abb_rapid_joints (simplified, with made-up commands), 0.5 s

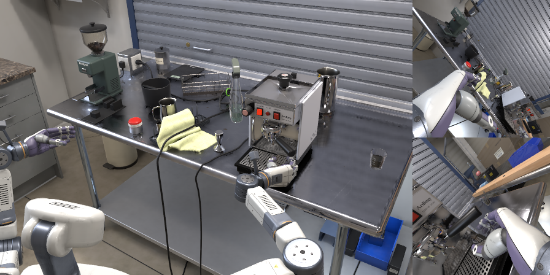R joints 110 64 -107 99 -164 73 -8, 694 -475 115, 98 -4 -17, -4 -100 0, 33, tips 15 19 124, 21 68 125, 4 67 125, -13 68 121, -28 90 109. L joints 57 32 8 100 72 -80 81, 600 262 231, 25 -97 -3, -96 -25 12, 96, tips 15 12 123, 21 -106 124, 4 -106 125, -13 -107 122, -28 -104 102. Torso joints 461. Base. Camera -450 -427 902, 84 16 -52, 16 -99 -4
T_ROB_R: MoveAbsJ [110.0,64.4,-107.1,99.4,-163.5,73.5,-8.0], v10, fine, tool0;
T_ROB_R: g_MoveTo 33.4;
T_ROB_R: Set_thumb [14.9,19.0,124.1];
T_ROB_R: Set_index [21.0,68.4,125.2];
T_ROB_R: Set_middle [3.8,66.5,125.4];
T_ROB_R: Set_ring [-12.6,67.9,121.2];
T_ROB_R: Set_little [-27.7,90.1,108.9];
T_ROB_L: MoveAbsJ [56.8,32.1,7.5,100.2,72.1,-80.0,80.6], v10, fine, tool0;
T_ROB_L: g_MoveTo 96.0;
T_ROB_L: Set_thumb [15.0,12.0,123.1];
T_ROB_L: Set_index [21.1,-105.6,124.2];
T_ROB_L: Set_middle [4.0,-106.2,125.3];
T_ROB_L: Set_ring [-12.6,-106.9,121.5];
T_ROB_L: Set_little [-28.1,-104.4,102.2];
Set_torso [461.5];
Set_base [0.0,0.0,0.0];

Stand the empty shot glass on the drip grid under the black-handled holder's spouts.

T_ROB_R: MoveAbsJ [106.9,52.4,-105.4,93.2,-161.8,82.0,-5.1], v150, fine, tool0;
T_ROB_R: g_MoveTo 18.7;
T_ROB_R: Set_thumb [15.8,31.7,122.1];
T_ROB_R: Set_index [20.9,61.9,124.0];
T_ROB_R: Set_middle [4.1,62.2,124.0];
T_ROB_R: Set_ring [-12.4,66.3,120.8];
T_ROB_R: Set_little [-27.6,90.3,109.0];
T_ROB_L: MoveAbsJ [56.7,32.1,7.6,100.3,72.1,-80.0,80.6], v10, fine, tool0;
